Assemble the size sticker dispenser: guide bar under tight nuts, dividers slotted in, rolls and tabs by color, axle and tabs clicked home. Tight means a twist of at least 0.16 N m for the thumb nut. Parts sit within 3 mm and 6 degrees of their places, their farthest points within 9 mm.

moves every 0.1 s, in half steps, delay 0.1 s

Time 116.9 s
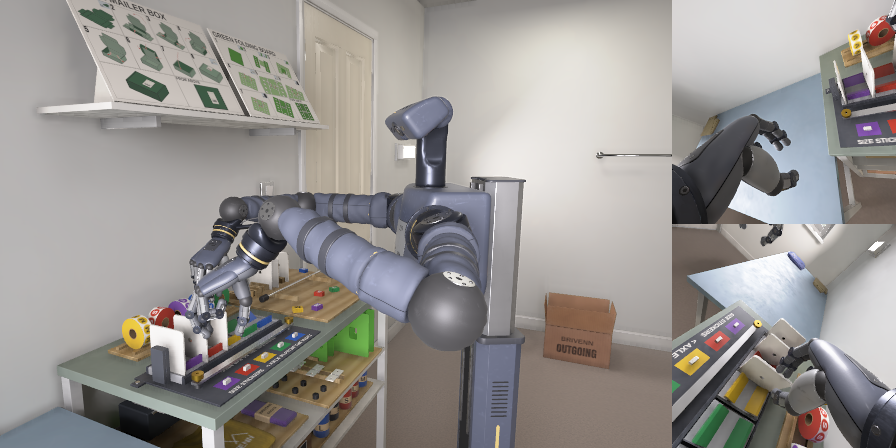C509 R424586520497600501459500409023t515528624i524566625m507567626r490540565l478539559e475543609 L450575433500600500600500502038t515480624i524427625m506427625r490460566l478461559e532548381

R521490633501508498500e566500598
R521492633501506498500e574498592
R521492633501506498500e578498583
R521494633501508498500e581502574
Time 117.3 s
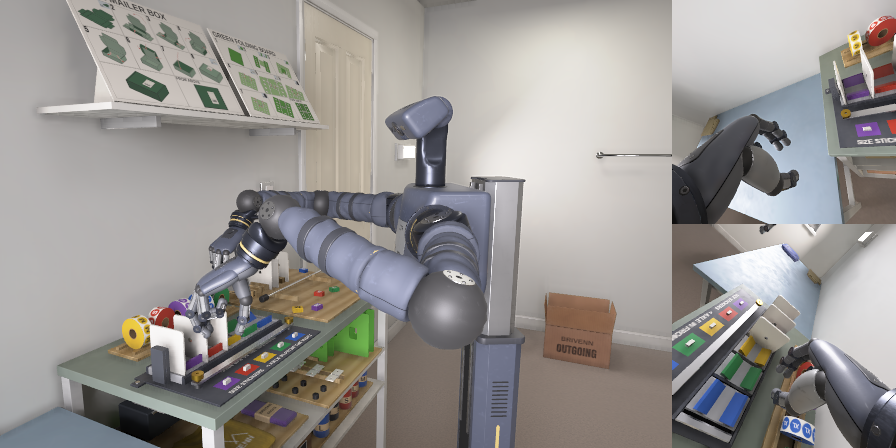C509 R428584544497600501455500411023t515528624i524566625m507567626r490540566l479539559e489543630 L450575433500600500600500502038t515480624i524427625m506427625r490460566l478461559e532548381

R520496635500508500500e583502566
R520498635501508498500e581502555
R521498633499508497500e579500548
R521498633499506497500
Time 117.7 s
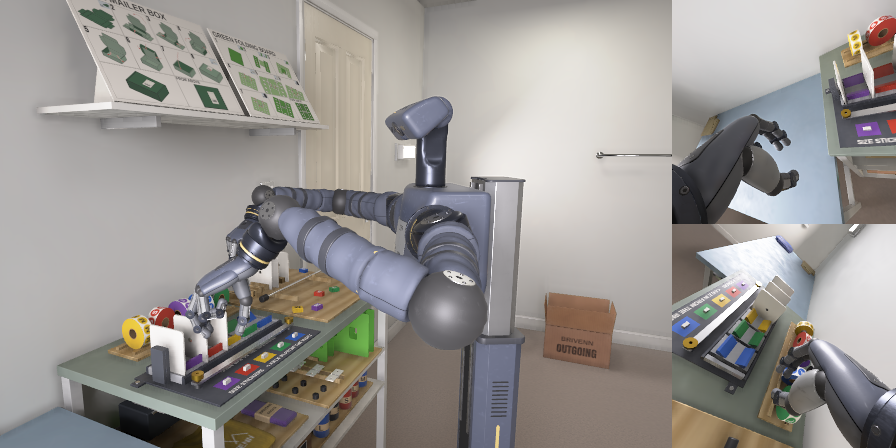C509 R433583577498600501449500414023t515528624i524566625m507567626r490540566l479539559e507544644 L450575433500600500600500502038t515480624i524427625m506427625r490460566l478461559e532548381

R521498633501506498500
R521498633500508500500
R521500633500508500500
R521502633501508498500
